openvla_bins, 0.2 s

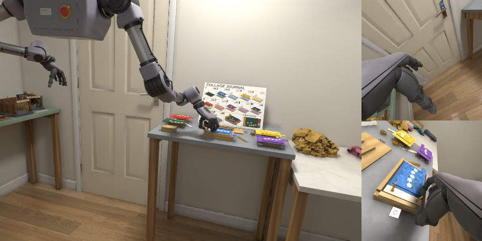R 149 58 1304, -8 96 25, 90 17 -39, 17, tips 15 23 108, 23 68 109, 5 44 74, -11 40 66, -27 38 59. L -732 -213 1413, -7 97 24, -26 22 -94, 96, tips 15 12 123, 26 -105 124, 5 -106 125, -16 -106 122, -40 -102 103. Base. Camera 400, 7 -97 -24

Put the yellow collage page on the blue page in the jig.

128 121 126 128 128 128 44 128 128 128 128 128 128 128 128 128 128 128 128 128 128 128 128 128 128 128 128 128 255 128 128 128 128 128 128 128 128 128 128 128 128 128 128 128 128 128 128
